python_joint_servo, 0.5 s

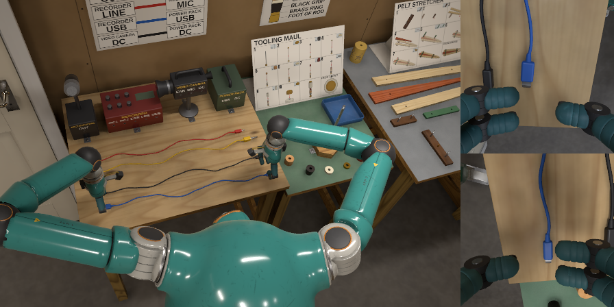R joints 95 56 -77 108 92 -83 58, 444 -129 71, 0 0 -100, 97 24 0, 28, tips 0 -23 129, 12 22 130, -12 22 130. L joints 66 114 -66 129 99 -67 50, 311 416 78, 0 0 -100, -96 -28 0, 28, tips 0 23 130, 12 -22 131, -12 -22 131. Torso joints 462. Base. Camera -347 131 1300, 57 -9 -82, -4 -100 8
right.servo_j([1.651, 0.985, -1.343, 1.889, 1.598, -1.453, 1.016])
right.gripper.move(0.028)
right.move_thumb(0.000, -0.023, 0.129)
right.move_index(0.012, 0.022, 0.130)
right.move_middle(-0.012, 0.022, 0.130)
left.servo_j([1.144, 1.988, -1.156, 2.254, 1.725, -1.174, 0.865])
left.gripper.move(0.028)
left.move_thumb(0.000, 0.023, 0.130)
left.move_index(0.012, -0.022, 0.131)
left.move_middle(-0.012, -0.022, 0.131)
torso.move(0.462)
base.move(0.000, 0.000, 0.000)

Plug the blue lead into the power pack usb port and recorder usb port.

right.servo_j([1.601, 0.974, -1.364, 1.850, 1.548, -1.415, 0.979])
left.servo_j([1.100, 1.911, -1.179, 2.238, 1.637, -1.131, 0.894])
